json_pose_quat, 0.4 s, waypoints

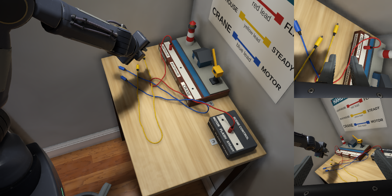R 366 -107 1136, 66 75 -7, 69 -64 -34, 110. L 547 439 934, 44 48 -76, 82 13 56, 25. Camera 363 -184 1545, 18 55 -81, 94 -34 -2
{"right": {"position": [0.366, -0.107, 1.136], "rotation": [0.385, -0.709, -0.183, -0.563], "gripper": 0.110}, "left": {"position": [0.547, 0.439, 0.934], "rotation": [0.034, 0.559, 0.752, 0.348], "gripper": 0.025}}

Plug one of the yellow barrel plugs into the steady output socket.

{"right": {"position": [0.366, -0.107, 1.135]}, "left": {"position": [0.528, 0.430, 0.904], "rotation": [-0.137, 0.722, 0.585, 0.342]}}
